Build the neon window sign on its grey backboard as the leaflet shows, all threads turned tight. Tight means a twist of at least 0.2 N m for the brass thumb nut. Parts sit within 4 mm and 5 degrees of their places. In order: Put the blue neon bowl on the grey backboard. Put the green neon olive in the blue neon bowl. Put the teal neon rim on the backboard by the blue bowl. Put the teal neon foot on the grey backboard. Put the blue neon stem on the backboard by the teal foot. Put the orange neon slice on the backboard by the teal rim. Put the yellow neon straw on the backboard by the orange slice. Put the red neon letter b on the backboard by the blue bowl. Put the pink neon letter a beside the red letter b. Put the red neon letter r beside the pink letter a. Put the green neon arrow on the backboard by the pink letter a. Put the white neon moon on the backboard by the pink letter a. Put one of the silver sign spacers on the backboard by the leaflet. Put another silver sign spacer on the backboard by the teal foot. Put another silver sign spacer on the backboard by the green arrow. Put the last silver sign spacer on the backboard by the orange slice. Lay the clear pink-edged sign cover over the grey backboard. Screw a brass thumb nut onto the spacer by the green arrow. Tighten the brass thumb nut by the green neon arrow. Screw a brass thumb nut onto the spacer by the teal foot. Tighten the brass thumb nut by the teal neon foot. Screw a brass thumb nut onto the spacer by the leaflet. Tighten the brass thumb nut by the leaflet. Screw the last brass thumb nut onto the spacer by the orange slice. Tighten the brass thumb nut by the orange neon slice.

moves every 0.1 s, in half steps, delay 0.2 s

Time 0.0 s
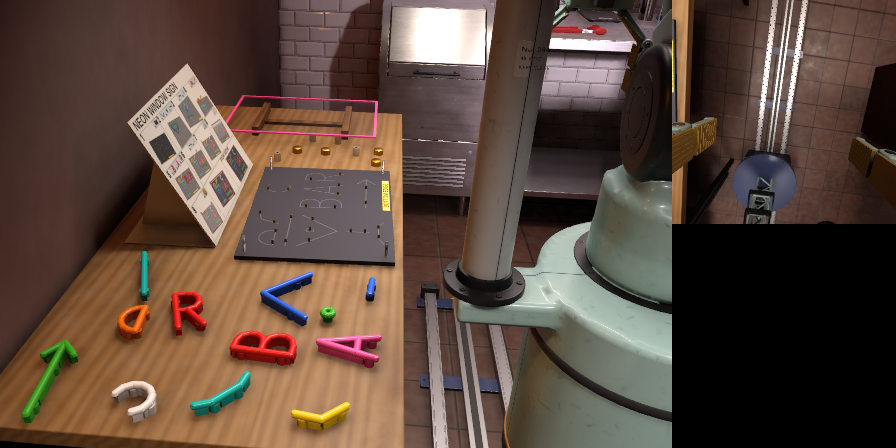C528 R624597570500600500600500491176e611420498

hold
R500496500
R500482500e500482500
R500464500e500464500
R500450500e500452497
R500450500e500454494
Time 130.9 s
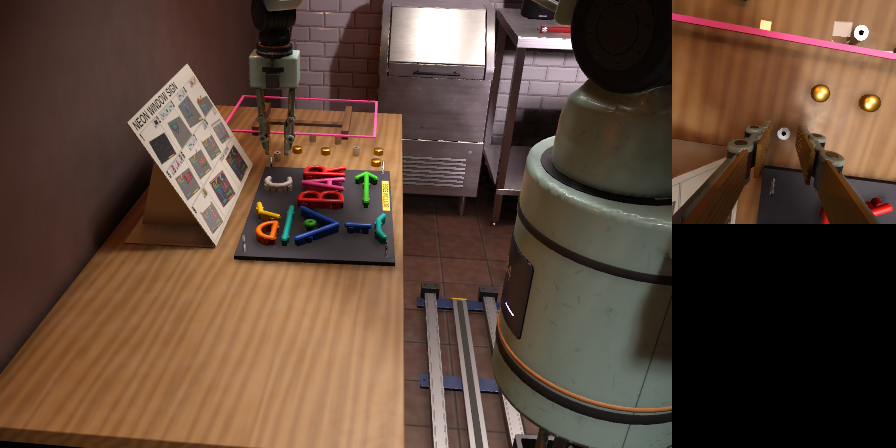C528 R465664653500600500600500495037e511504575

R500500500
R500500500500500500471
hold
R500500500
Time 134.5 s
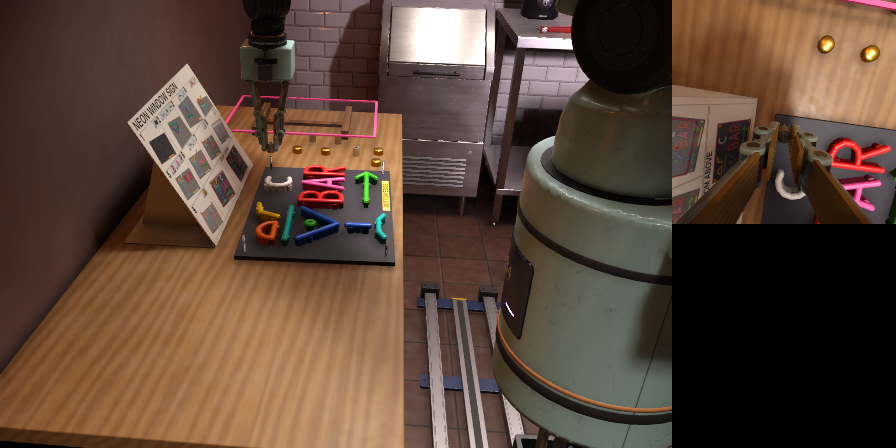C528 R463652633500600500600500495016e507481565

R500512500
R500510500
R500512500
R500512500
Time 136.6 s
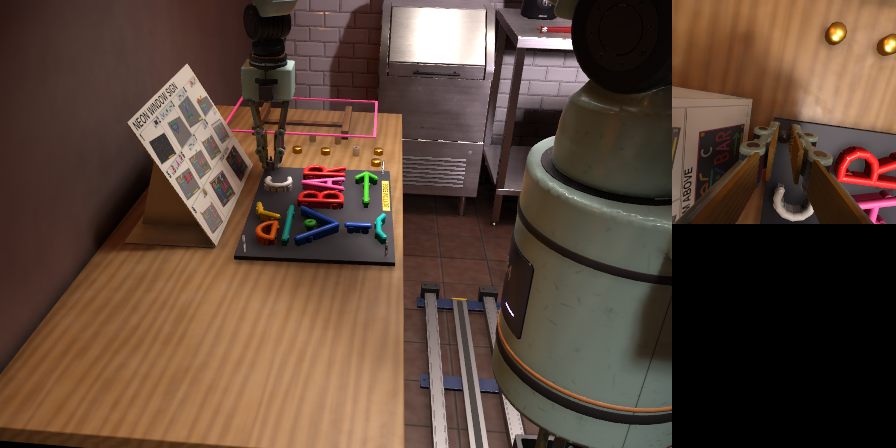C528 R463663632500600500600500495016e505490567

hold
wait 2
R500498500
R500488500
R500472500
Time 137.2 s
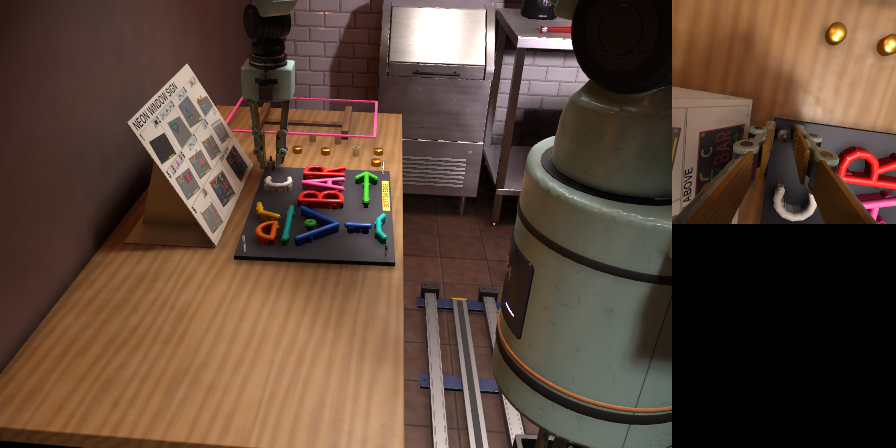C528 R463663632500600500600500495028e505490567

R500450500
R500436500498500499488
R500440500
R500456500498500499481
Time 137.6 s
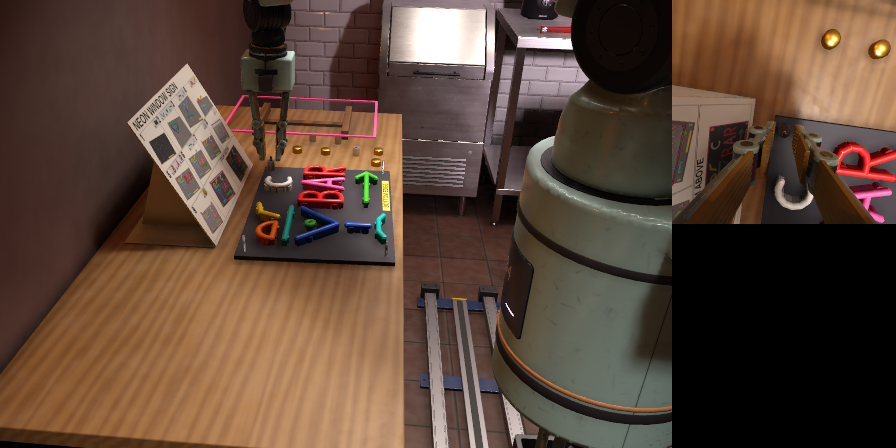C528 R463654632500600500600500495028e507482565

R500486500
R500508500
R499514502
R500506500
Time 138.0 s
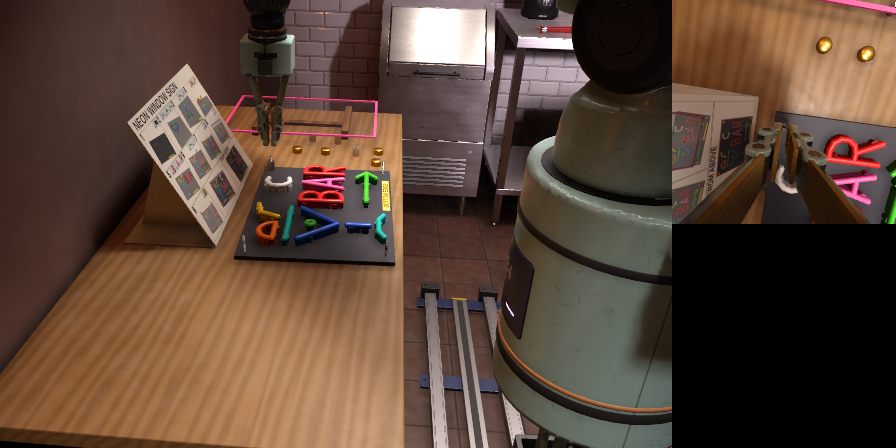C528 R463649632500600500600500495007e507478564

hold
hold
hold
B500492499
B500479498
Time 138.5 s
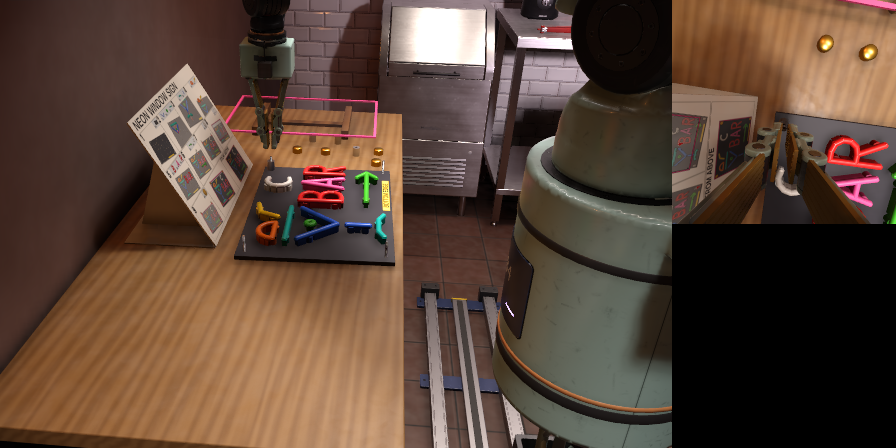C528 R463650632500600500600500495007e507480564

B500469497
B499471497
B499484498
hold
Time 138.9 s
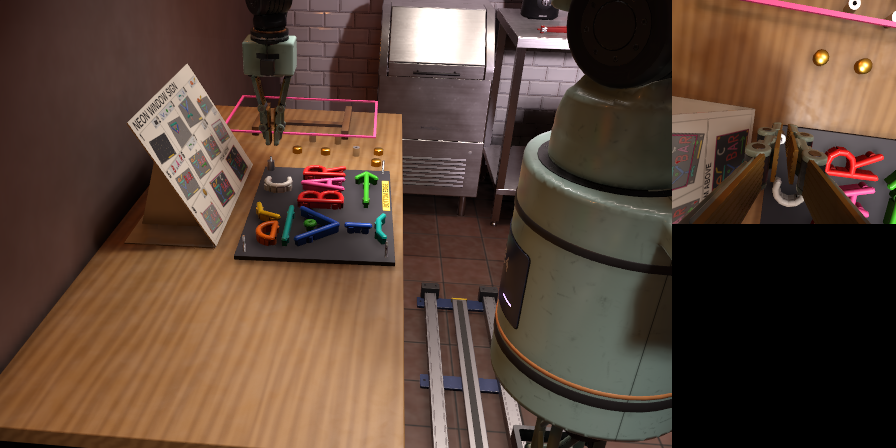C528 R465650642500600500600500494007e509480575

hold
hold
hold
hold
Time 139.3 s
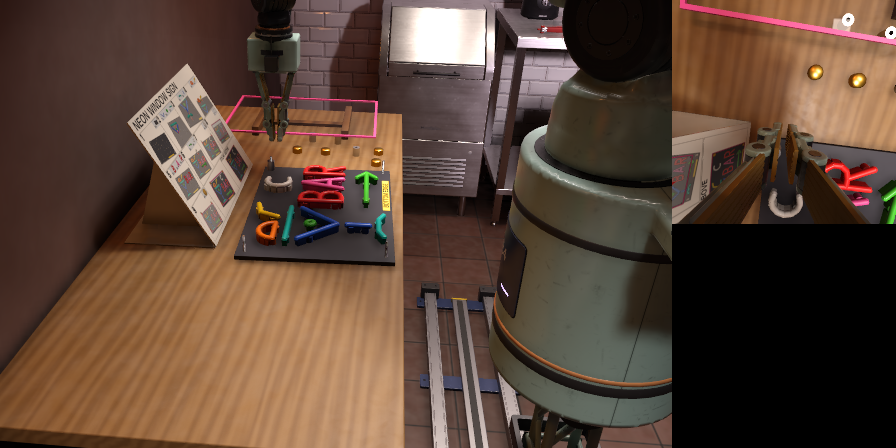C528 R466650644500600500600500494007e509480576

R505500510500500500506
R512500523500500500524
R520500544
R527502561500502500536
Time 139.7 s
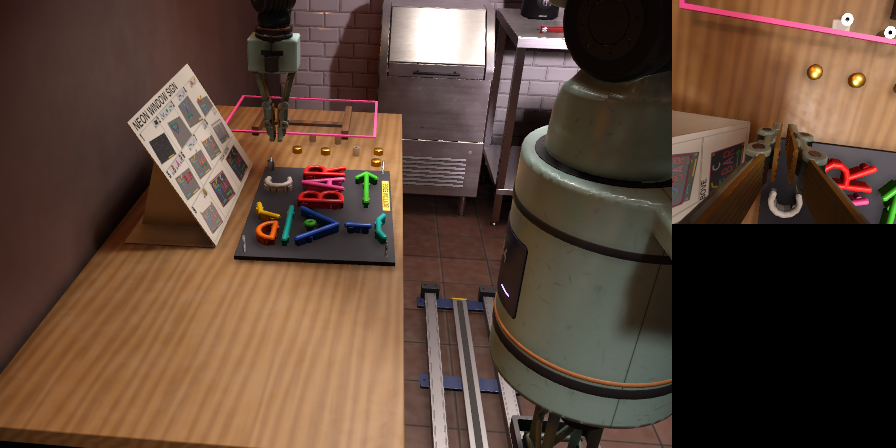C528 R466650645500600500600500494007e510480576

R531502574
R534500580502500501529
R534500580502500501500
R534504580502502501526
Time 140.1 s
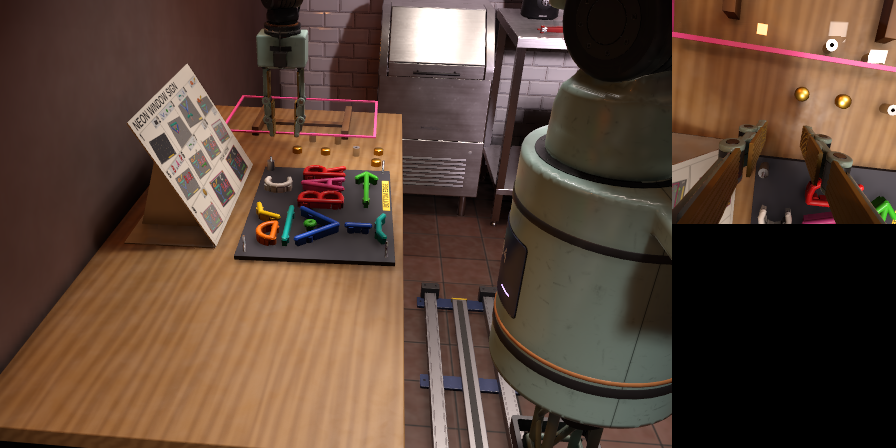C528 R471650657501600499600499493052e514486582

R530520572
R525534559
R515540534
R507536514
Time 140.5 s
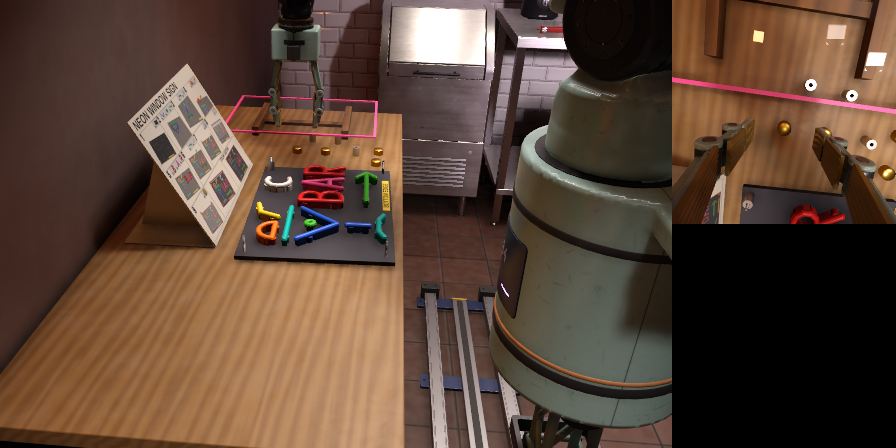C528 R479652675500600498600500492087e522502591

R502522501506500500500
hold
hold
hold
